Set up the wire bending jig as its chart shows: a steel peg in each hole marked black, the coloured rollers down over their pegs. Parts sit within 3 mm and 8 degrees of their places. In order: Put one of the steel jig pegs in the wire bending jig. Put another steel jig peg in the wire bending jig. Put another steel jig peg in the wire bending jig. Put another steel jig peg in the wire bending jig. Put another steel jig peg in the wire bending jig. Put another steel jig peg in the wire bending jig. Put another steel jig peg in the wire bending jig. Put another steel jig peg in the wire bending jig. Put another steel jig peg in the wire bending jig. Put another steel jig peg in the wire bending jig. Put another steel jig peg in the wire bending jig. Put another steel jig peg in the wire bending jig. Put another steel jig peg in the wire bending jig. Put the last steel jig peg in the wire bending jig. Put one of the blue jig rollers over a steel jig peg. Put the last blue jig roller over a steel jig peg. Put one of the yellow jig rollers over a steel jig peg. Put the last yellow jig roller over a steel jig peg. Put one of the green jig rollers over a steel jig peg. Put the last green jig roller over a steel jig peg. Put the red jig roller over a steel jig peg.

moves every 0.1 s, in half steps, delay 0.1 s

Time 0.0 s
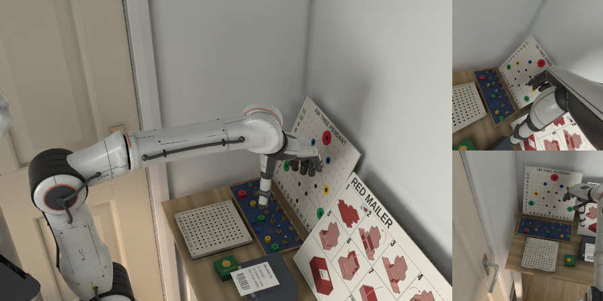C537 R530733515499600500560500580136t521485675i530648677m506649678r482650673l460647646e418673450

hold
Ri499500500m500498500
Ri497500500m500473498r500485502l500497502
Ri494500500m501437479r501441491l502469509
Ri493500499m502423446r502416458l509424494
Rm503445439r503430424l511414454
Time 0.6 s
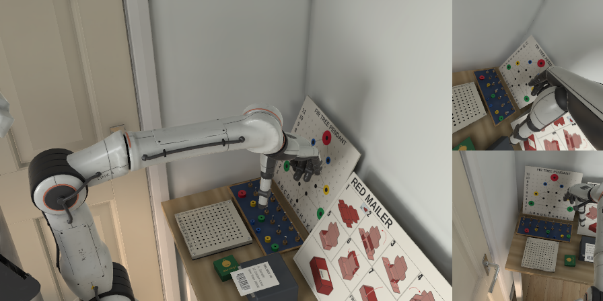C537 R530733515499600500560500580110t521484675i524647677m507584654r483588661l464609655e418673450

Rm502477457r501468434l507445436
Rm501495484r501494466l501486451
R500500500m500498491r501500492l499502478
Rm500500493r501500497l500502493
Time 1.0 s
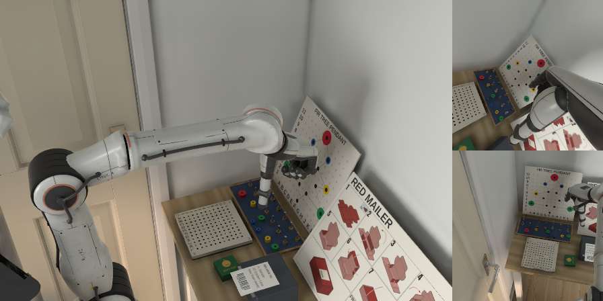C537 R530733515500600500560500580097t521484675i522643678m509561609r486556595l469555588e418673450

Rl501500497 B496501500
Rl501500498 B485505500
B472511500
B459515500
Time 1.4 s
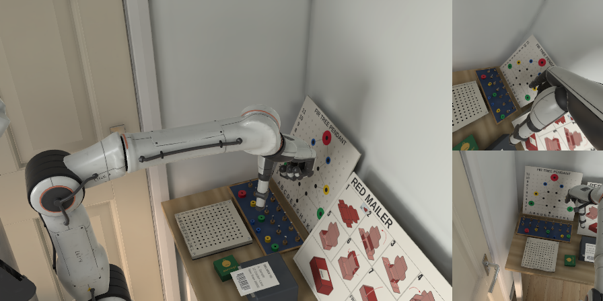C537 R525733511499600500560501580097t521484675i522643678m509562605r486557593l469555585e413673446

B450518501
B447519501
B446520500
B451518500
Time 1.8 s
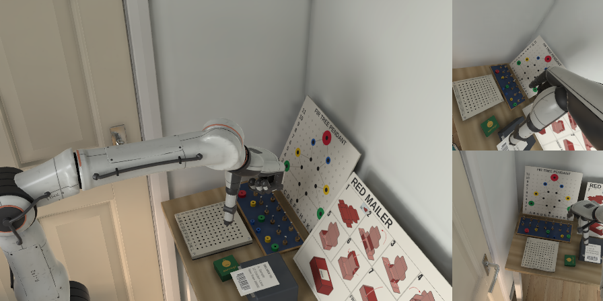C537 R502733496499600500560500580097t521484675i522643678m509562605r486556593l470555585e392673433

B459515501
B470511501
B483506500
hold
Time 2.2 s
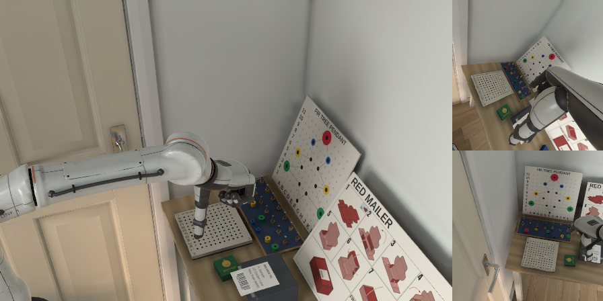C537 R491732489500600500560500580097t521484675i522643678m509562605r486556593l470555585e380673424

hold
hold
hold
hold
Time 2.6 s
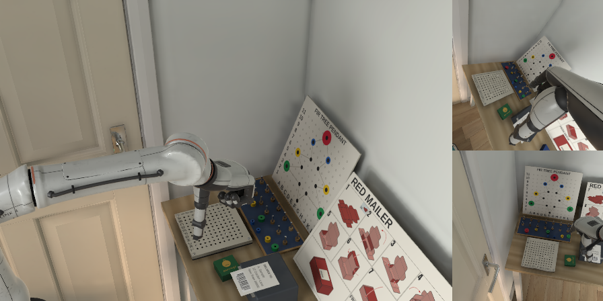C537 R492733490500600500559500580097t521484675i522643678m509562605r486556593l470555585e380673425

hold
hold
R500510500e500510500
R500526500e500526500
R498540500e500538500
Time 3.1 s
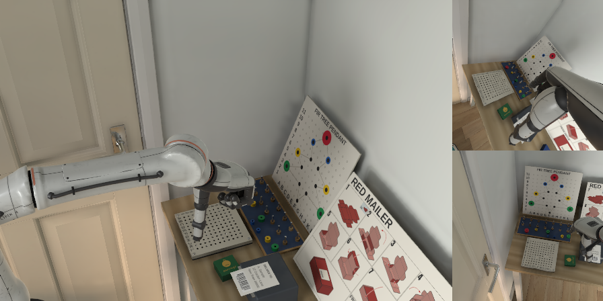C537 R492737490499600500559500580097t521484675i522643678m509562605r486556593l470555585e380675425

R498548500e498542500
R500548500e500542500
R500542500e500542500
R500528498e500540500
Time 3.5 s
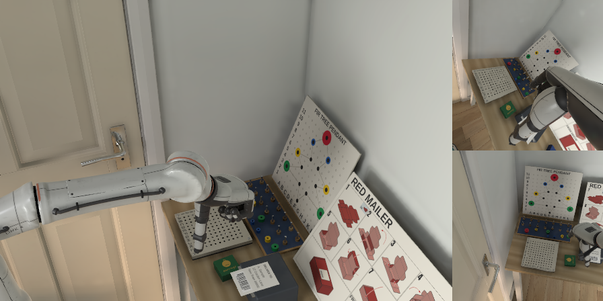C537 R492746490499600500559500580097t521484675i522643678m509562605r486556593l470555585e380684425

R499512498e500526500
hold
R500498500
hold
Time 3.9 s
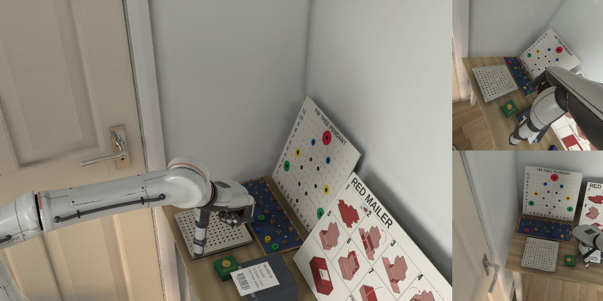C537 R492747490500600500560500580097t521484675i522643678m509562605r486556593l470555585e380688425

hold
R508502508t500503501i499499500
R519506517499502498500t500508501i500494500
R528512527499502496500t500511501i500491500
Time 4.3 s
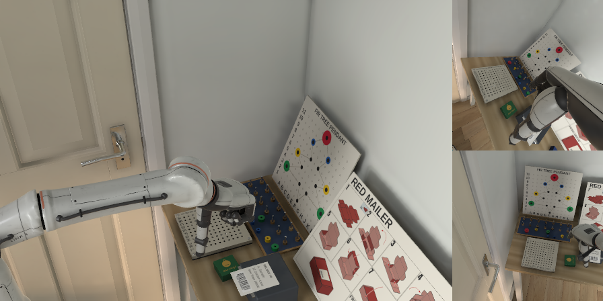C537 R494748492500600500560500580092t522488676i521640679m509562605r486556593l470555585e382687425

R539514536499502494500t500512500i500491499
R550518547498504491500t500512500i500491499
R561522556497506489500t500513500i500489500
R563524561497506489500t500513500i500488500
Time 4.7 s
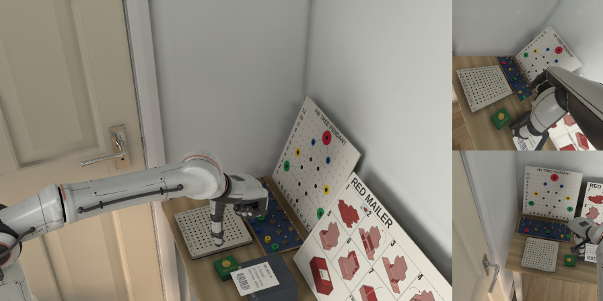C537 R507753503506600496563499578066t522506677i522624678m509562605r486556593l470555585e393687429

R563524561498504489500t500512500i500488500
R563526561499506487500t500511500i500488500
R563528561497506485500t500511500i500488500
R562528560497506485500t500510500i500488500
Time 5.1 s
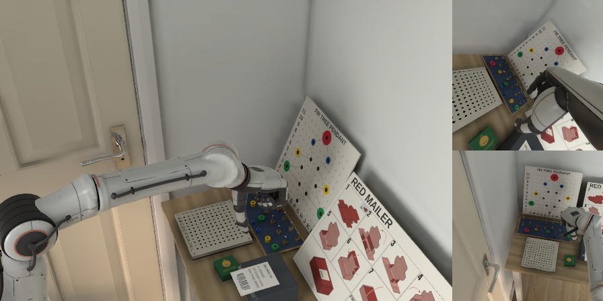C537 R522759516513599493566497575044t522520677i522609678m509562605r486556593l470555585e406689438

R558530557498506483500t500510500i500488500
R548530547497506485500t500509500i500488500
R537528536499506487500t500510500i500488500
R521520522500504490500t500510500i500487500
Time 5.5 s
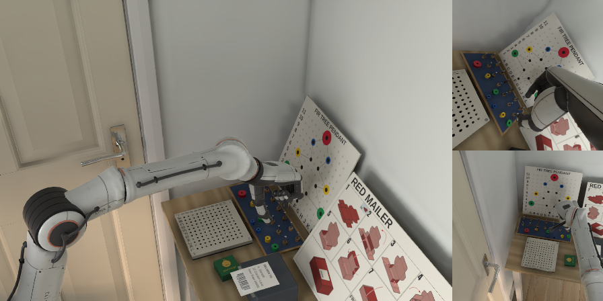C537 R532766526520597489569494572025t522532677i522594678m509562605r486556593l470555585e415693446

R510516511500502492500t500510500i501488500
Rt500510500i500494500
Rt500511500i500496500
Rt499500500i500497500
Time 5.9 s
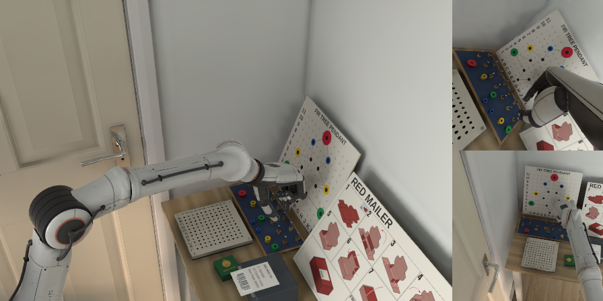C537 R533767527523597489569492572009t522543677i522585679m509562605r486556593l470555585e416693447

Rt500505498i501490497m500500498r500501499l501500498
Rt500502500i500499500m500500501r500501500l501500500
Rt500504500m500500501
Ri499505501r500500501
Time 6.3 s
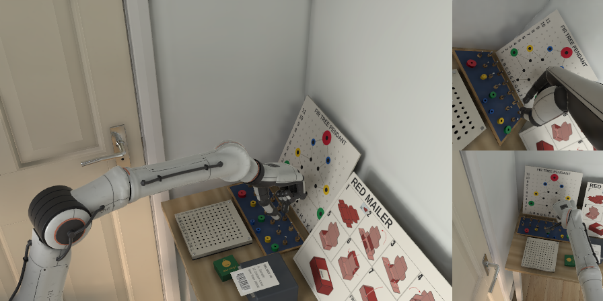C537 R533767527523597489569492572004t522547676i523583678m509562606r486557593l470555585e416693447

Rt500503499i500497499l500500499
Rt500502500i500501500l500500499
hold
R499498498
R499496496
hold
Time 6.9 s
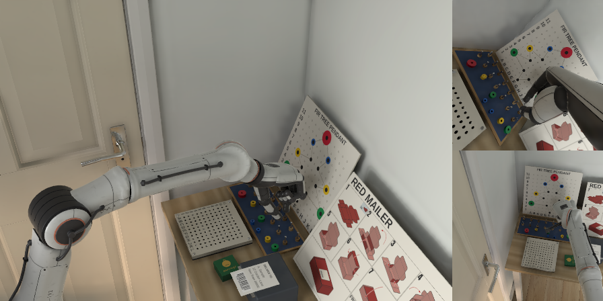C537 R533767526523597489569492572002t522549676i523583678m509562606r486557594l470555584e416693447

hold
R498498500
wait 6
R498490500
R496484501
R493502502
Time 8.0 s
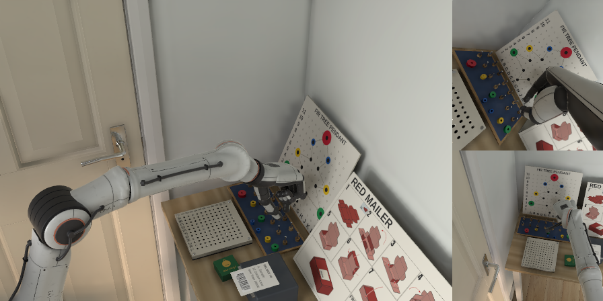C537 R533766527523597489569492572002t522549676i523583678m509562606r486557594l470555584e415693446

R491528502
R493544502
R498542501
R499532498
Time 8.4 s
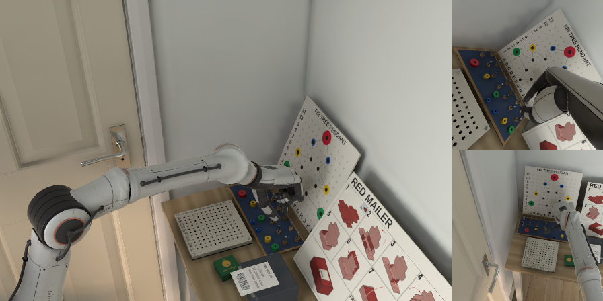C537 R532774528523597489569492572002t522549676i523583678m509562606r486557594l470555584e416694447

R499518498
R499506498
hold
hold
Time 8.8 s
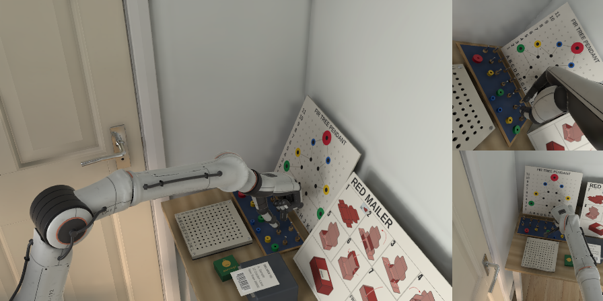C537 R532776527523597489569492572002t522549676i523583678m509562606r486557594l470555584e416694447

hold
hold
R498508500
R498518500
R499522498
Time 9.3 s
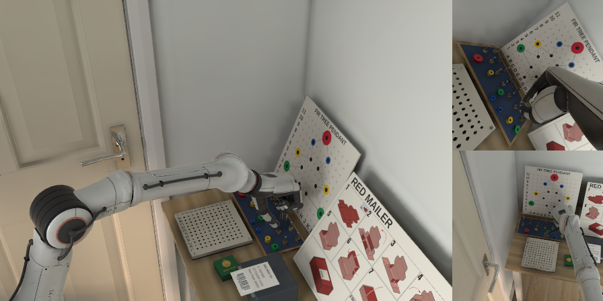C537 R531778527523597489569492572002t522549676i523583678m509562606r486557594l470555584e416694448

R499518498t500502500i500497500
R499514498t499504500i500495500
R498510500
Rt500504500i501495500
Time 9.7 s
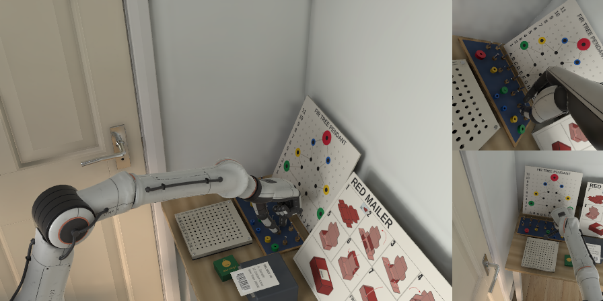C537 R531782527523597489569492572000t521551676i523580678m509562606r486557594l470555584e417694448

Rt500504500i500495500
Rt500504500
Rt500502499m500500499
Rt501505498i501493497m500500496r500501497l500501497
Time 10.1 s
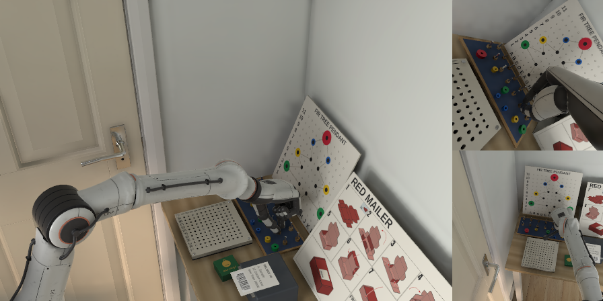C537 R531782527523597489569492572000t521554677i523577679m509562606r486557594l470555584e417694448

Rm500499495r500500496l501500496
R499498498t501508498i501492497m500500495r500500496l501501496
R499492498i501493498m500500495r500500496l501501496
R499484498m500500496r500500496
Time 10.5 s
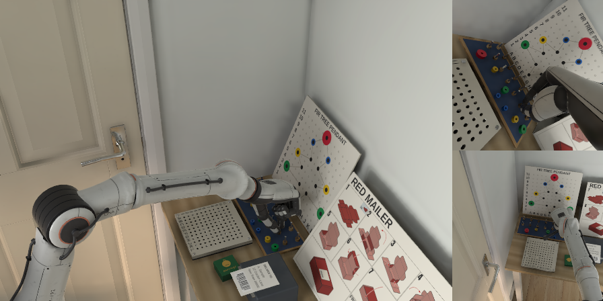C537 R531782527523597489569492572000t521554676i523576678m509562600r486557589l470556580e417694448

R499474498m500500496r500501496l500501497
R496472499m500500496r500501496l500501497
R484472500
R465476500m500501497r499501497l500501498
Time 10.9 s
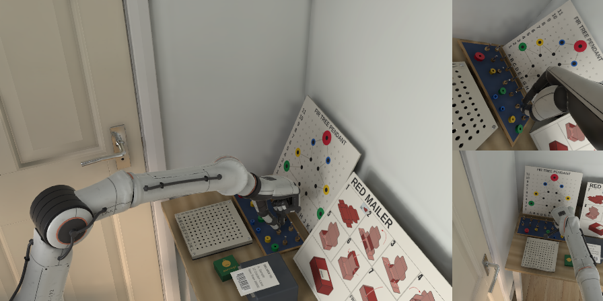C537 R531777527523597489569492572000t521554676i523576679m509562595r486558584l470558576e415693447

R439484497
R418494499m500501498r499502498
R407498500
R405498502
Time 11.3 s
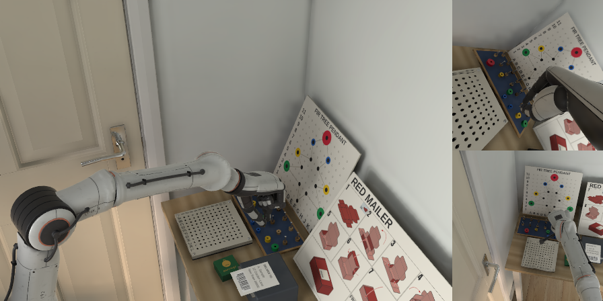C537 R516775527524597490569491572000t521554676i523576679m509563592r485559582l469559575e404689441

R403500499
R402500499
R403500499
R403500499
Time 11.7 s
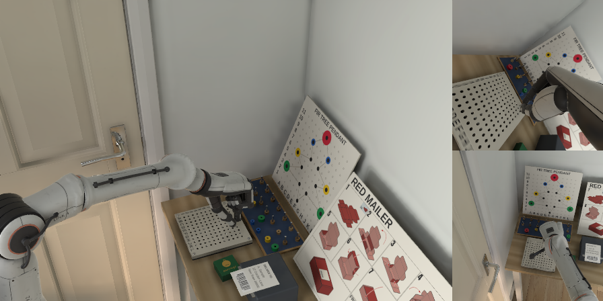C537 R495775527524596490569491572000t521554676i523576679m509563592r485560582l469559574e392687432

R403500499
R405500500
R419506501
R440514500
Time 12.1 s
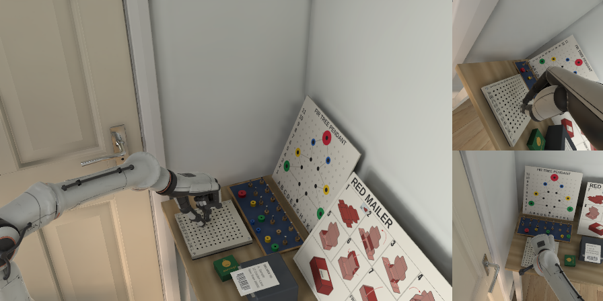C537 R473775527524596490569490572000t521554676i523576679m509563592r485560582l469559574e386687422

R465520500
R485518501
R496512499
hold
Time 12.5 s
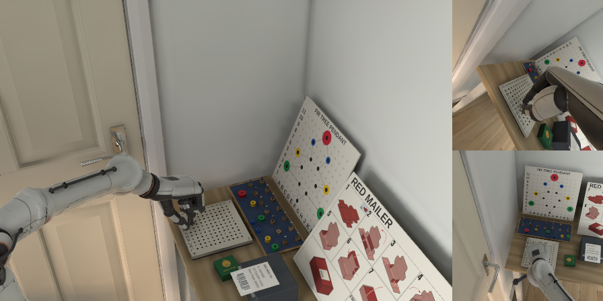C537 R468779527523597489569492572000t521554676i523576679m509563592r485560582l469559574e385687421

hold
hold
hold
hold
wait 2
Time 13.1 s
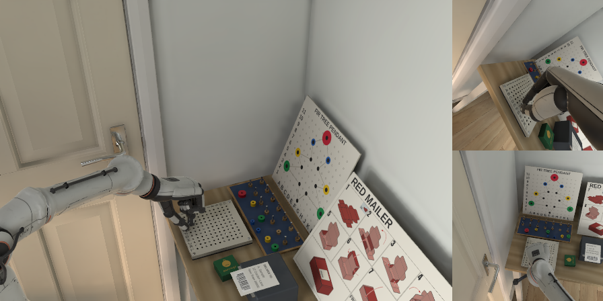C537 R468779527523597489569492572000t521554676i523576679m509563592r485560582l469559574e385687421

R500500500
R502500500
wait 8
R502500499
R505504495502500500500
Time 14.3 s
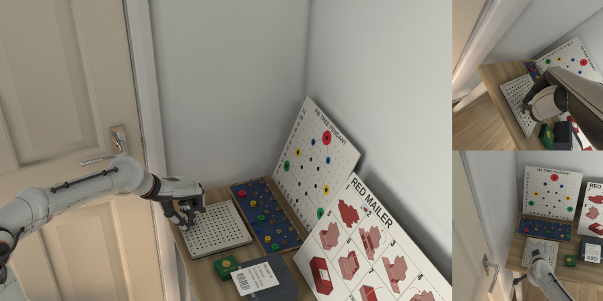C537 R469779527523597489569492572000t521554676i523576679m509563592r485560582l469559574e386687422

R505506495501500502500
R505506497
R505506497
R502506499
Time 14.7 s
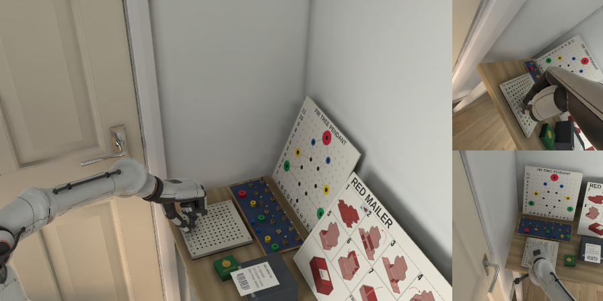C537 R470781527522597489569492572000t521554676i523576679m509563592r485560582l469559574e386687422

R500504500
R498504500
R499504498
R500504498
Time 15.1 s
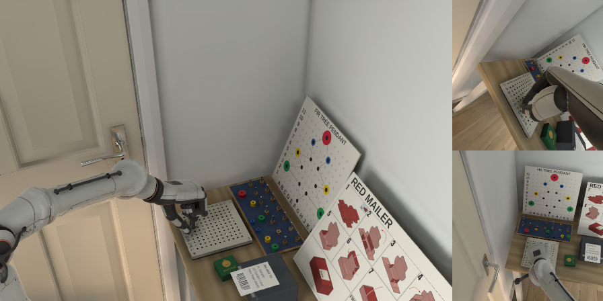C537 R470782527522597489569492572000t521554676i523576679m509563592r485560582l469559574e386687423

R500504500
R500502500
hold
hold
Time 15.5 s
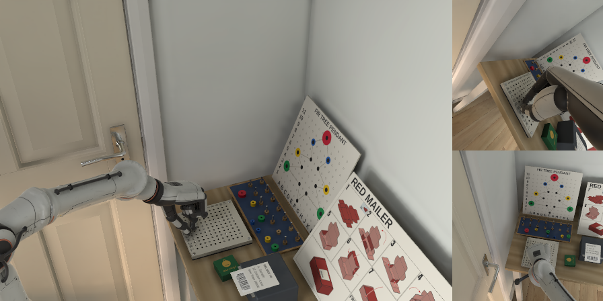C537 R470782527522597489569492572000t521554676i523576679m509563592r485560582l469559574e386687423

R500500498t501504499i501496499
R500502498t500501500i500499500
Rt500499500i500501500
R500498498t500498500i500501500
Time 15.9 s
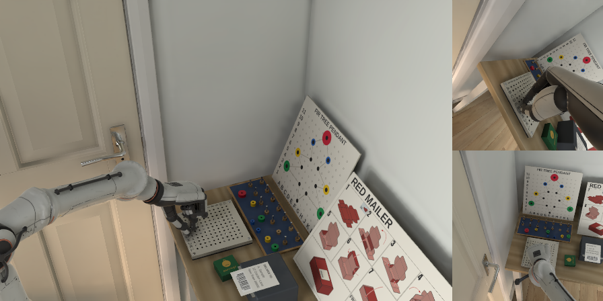C537 R470783527522597489569492572000t521553677i523577679m509563592r485560582l469559574e386687423

R500492498t500497500i500502500
R500482500t500497500i499503500
R500474500t500495500i499508500m500500503r500499502l500498503
R502470500t500499500i499503500m500501506r500500505l501497504
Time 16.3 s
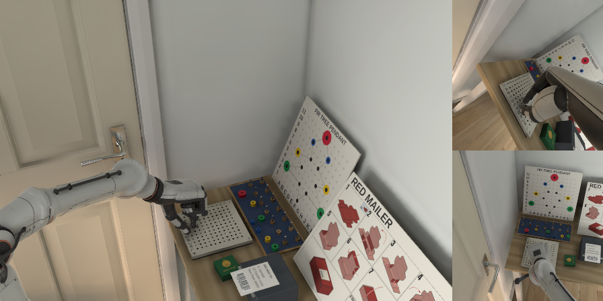C537 R470779527522597489569492572002t521549677i523582679m509563594r486559583l469558576e386687422

R516470512t501499500i500504500m500501506r500499505l500499503
R533476526m500499509l501500502
R553488544m500498506r500500503l501500502
R570496558m500498506r500500503l501500502
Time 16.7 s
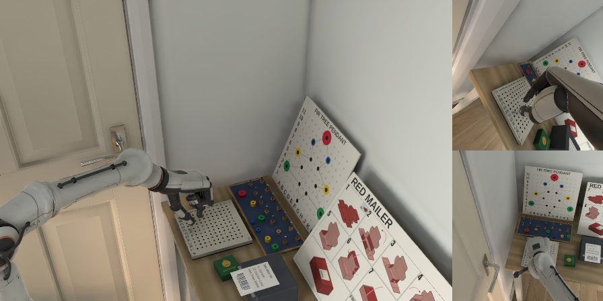C537 R477775533522597489569493572003t522549677i523584679m509562603r486559587l469557579e389687428

R580500569500500498500r500500503l500500502
R583500572r500500503l500500502
R584498570r500500503l500500502
R583498572l501500502
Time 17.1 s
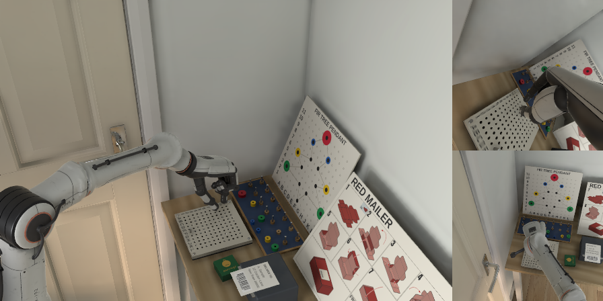C537 R497775550521597488569494572002t522549677i523584679m509561605r486559592l469556582e403690447

R582498569r500499502l501500502
R582498567503500495500
R570498558r500499501l501499501
R555500546r500499501
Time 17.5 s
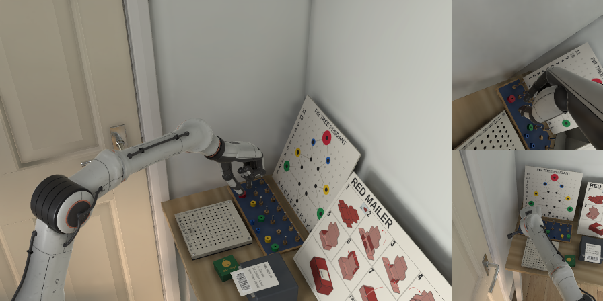C537 R512775563522597488569494572002t522549677i523584679m509561605r486558593l470556584e416699462

R536502529l500499501
R519508513
R507504504
hold
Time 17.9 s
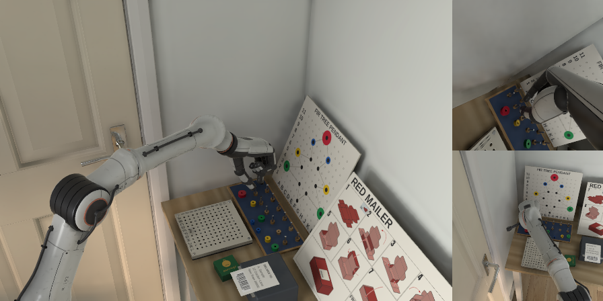C537 R517777568523597489569492572002t522549677i523584679m509561605r486557594l469555585e420702467

R498498500500500498500
hold
hold
hold
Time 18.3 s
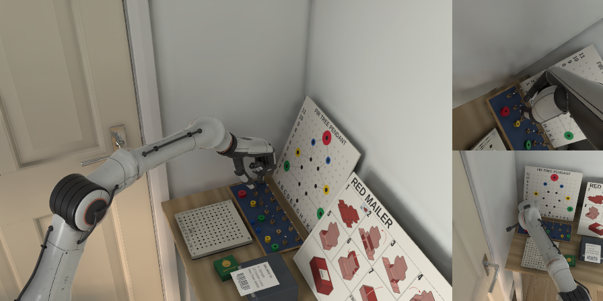C537 R517777568523597489569492572002t522549677i523584679m509561605r486557594l469555585e420702467

R499508498
R497518497
R496522499
R498518500t500503500i500495500
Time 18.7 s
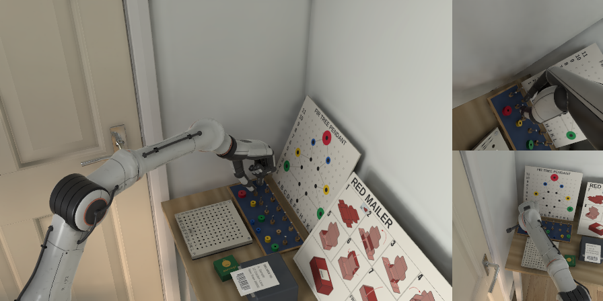C537 R517781568523597489569492572002t522549677i523584679m509561605r486557594l469555585e420702467

R500512498t499505500i500493500
R500508498t500505500i501493499
Rt500505500i501493499
R499500498t500502500
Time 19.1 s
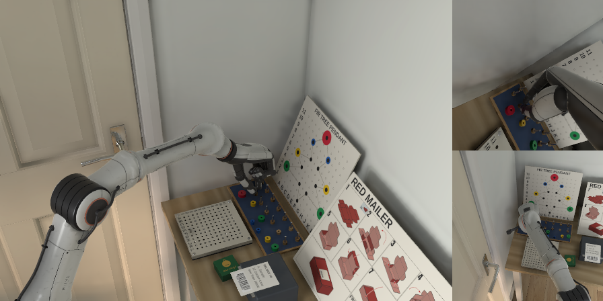C537 R517782568523597489569491572000t521553677i523577679m509561605r486557594l469555585e420703467

Rt500503499i500496499m500500499r500500499l501500499
Rt501506497i501494497m500500496r500500496l501501496
Rm500499495
Rt501508498i501493498m500500495r500500496l501501496
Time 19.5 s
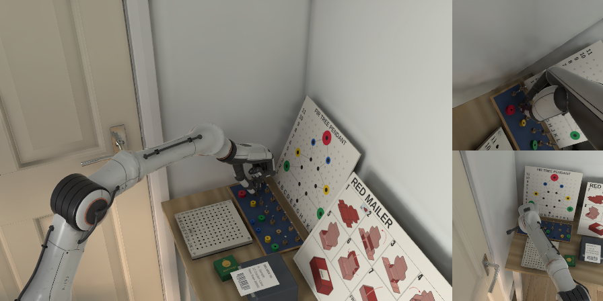C537 R517782568523597489569492572000t521554676i523576678m509561601r486557590l470556581e420703467

Rm500500495r500500496l501501496
Rm500500495r500500496
Rm500500496r500501496l500501497
R499498498m500500496r500501496l500501497
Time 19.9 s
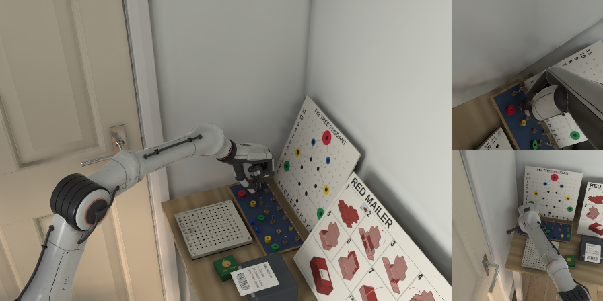C537 R517782568523597489569491572000t521554677i523576679m509561596r486557586l470557577e420703467

hold
Rm500501497r500501497l500501498
hold
Rm500502498r499502498
R499494498
